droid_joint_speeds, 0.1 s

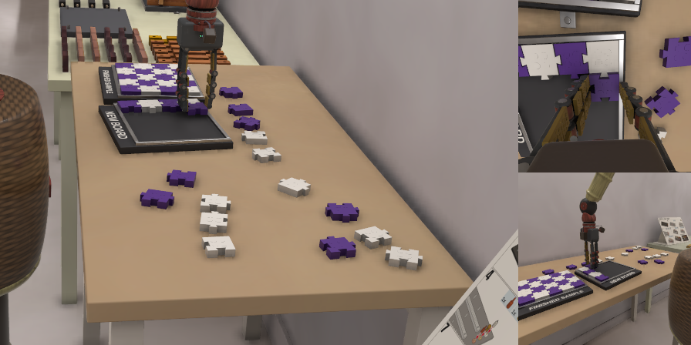R joints -24 21 33 91 0 35 -67, 544 227 52, 0 0 -100, 100 2 0, 44. Torso joints 269. Base. Camera 59 -1533 659, 32 86 -39, 95 -31 9

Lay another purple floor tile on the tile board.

[0.00, 0.00, 0.00, 0.00, 0.00, 0.00, 0.00, 0.44, 0.000, 0.000, 0.000, 0.00]
